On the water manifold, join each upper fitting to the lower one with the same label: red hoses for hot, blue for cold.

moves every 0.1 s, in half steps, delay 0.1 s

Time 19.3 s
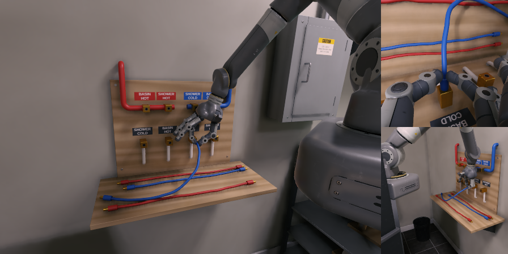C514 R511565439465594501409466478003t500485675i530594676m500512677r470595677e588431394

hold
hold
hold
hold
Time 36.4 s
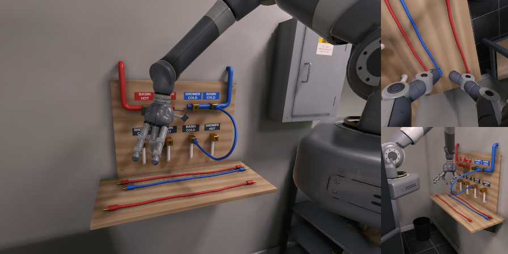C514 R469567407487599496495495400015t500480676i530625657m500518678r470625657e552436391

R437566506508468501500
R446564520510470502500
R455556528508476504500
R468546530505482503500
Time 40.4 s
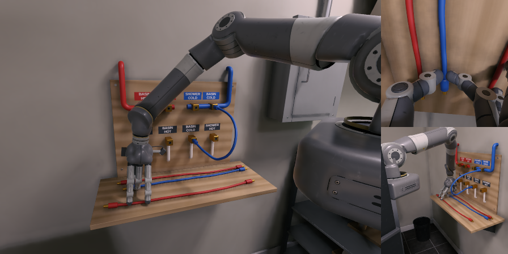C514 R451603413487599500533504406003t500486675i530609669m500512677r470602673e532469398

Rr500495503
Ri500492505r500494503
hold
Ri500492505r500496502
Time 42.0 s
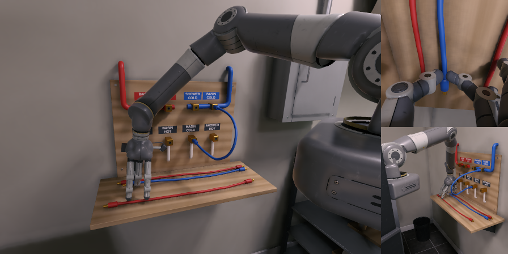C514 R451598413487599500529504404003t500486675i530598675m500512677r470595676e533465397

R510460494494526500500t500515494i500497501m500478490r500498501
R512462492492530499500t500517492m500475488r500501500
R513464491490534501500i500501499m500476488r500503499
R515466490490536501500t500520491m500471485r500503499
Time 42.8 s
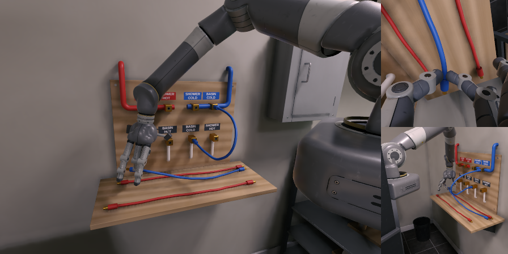C514 R456582409485599496482493402003t500486676i530593677m500513677r470594677e540450395

R512474498491534502500
R510476499491536502500i500501500
R508478504493536504500
R510480505491536505500
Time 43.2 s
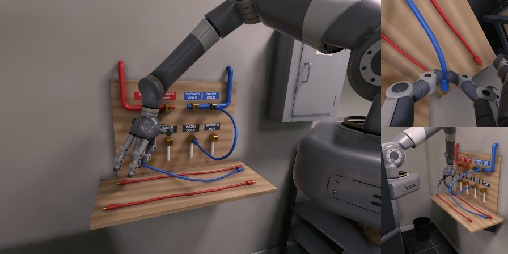C514 R458576408482598494457486411003t500486675i530594676m500512677r470594677e545445394

R506482508492536506500
R506482508494534505500
R506482508494534505500
R506482508492536506500
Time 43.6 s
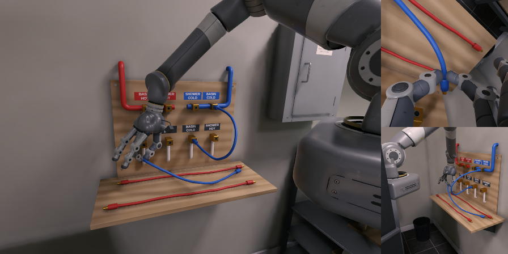C514 R460572410476597494435480427003t500486675i530595677m500512677r470594677e549441393

R508482506492536506500
R508484506494536505500
R508484504494534505500
R507486499495534507500
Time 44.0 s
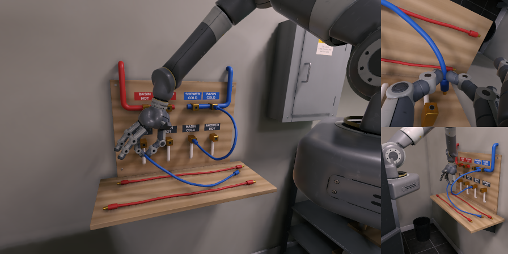C514 R461568412471596497418473449002t500486675i530595677m500512677r470594677e551436391

R507490502495530507500
R504492502497524505500
R502494506498520504500t500527485i500499500m500461476
R501496504498514504500t500523489i500498501m500467482r500499500
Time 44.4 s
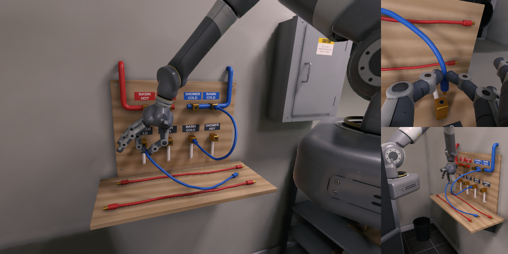C514 R463565412466594501411468469002t500486675i530595677m500512677r470594677e553431387

R500498506498508501500t500517492i500496501m500474487r500497501
R499500508t500514494i500498501m500479491r500498501
R498500507i500500499r500501500
Ri500502499m500479490
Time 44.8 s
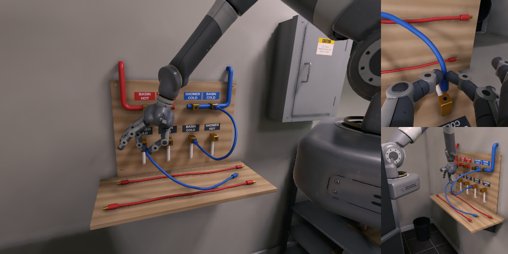C514 R463565413465593502409466476003t500486676i530591678m500512677r470592677e552431387

Ri500502499r500502499
hold
Ri500501500
R498500504501502502500i500501500
R496498508
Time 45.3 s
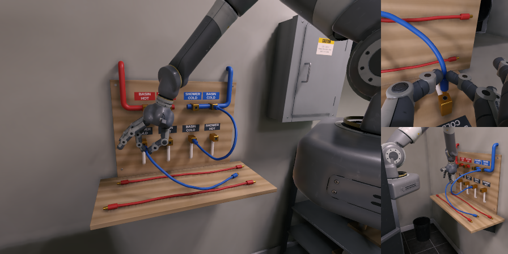C514 R462565414464593502409466476003t500485676i530594677m500512677r470594677e552431387

R495498510503502500500
R495498512502504499500
R493500511
R496502511
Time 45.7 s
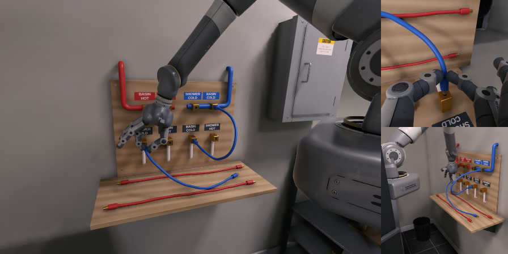C514 R461565416465593504408466478003t500485676i530594677m500512677r470594677e551431386

R498504510501500502500
R496504508
R496502508
R496500508
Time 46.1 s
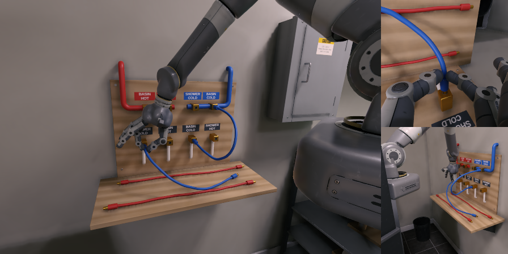C514 R460566418464593505409466478003t500485676i530594677m500512677r470594677e551432387

R498498507
Rt500517492m500476488
R500498506t500520491m500471485
Rt500523488m500467481
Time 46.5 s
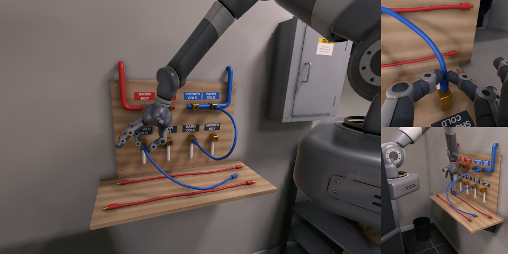C514 R460566419464593504409466478003t500486676i530594677m500512677r470594677e551433388

Rt500527486m500461477
R496498511t500530483m500457472
R494498518
R494496524
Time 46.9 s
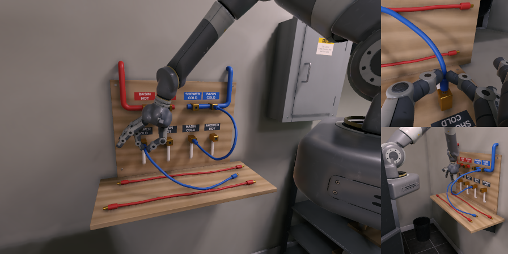C514 R460566419464593504409466478003t500486676i530594677m500512677r470594677e551433388

R495496528
R495498531
R494498536
R494498536
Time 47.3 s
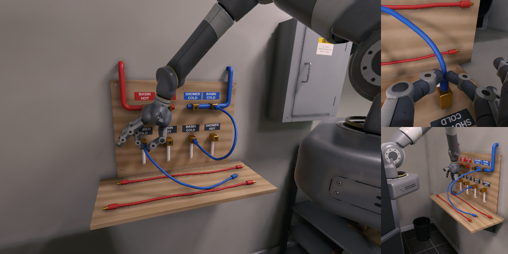C514 R460566421465594503409466478003t500486676i530594677m500512677r470594677e551435390

hold
R495498528t500530483
hold
hold
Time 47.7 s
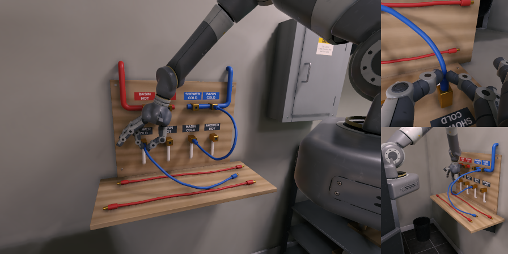C514 R459565422465594503409466478003t500486676i530594677m500512677r470594677e551435390

R495498522
R499498514
R501498507
R502498499
R502498496
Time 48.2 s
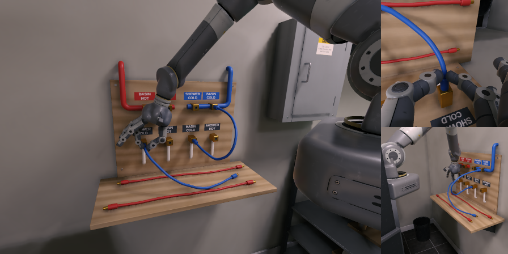C514 R459565422464593504409466478002t500486676i530594677m500512677r470594677e551434390

R502498493
R502498493
Rt500529484m500459474
R500498494t500525487i500502499m500463478r500502499
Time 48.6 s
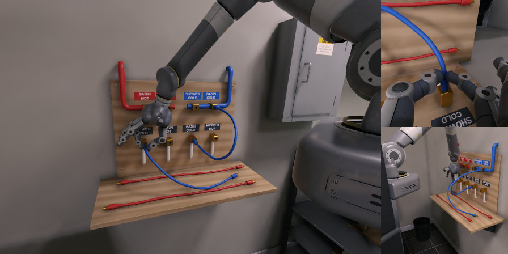C514 R460565421464593505409466478002t500486676i530594677m500512677r470594677e551433389

Rt500526486i500503499m500462477r500503499
Rt500527486r500503499
Rt500522488i500506497m500467481r500506497
R500500494t500510495i500516491m500484492r500516491
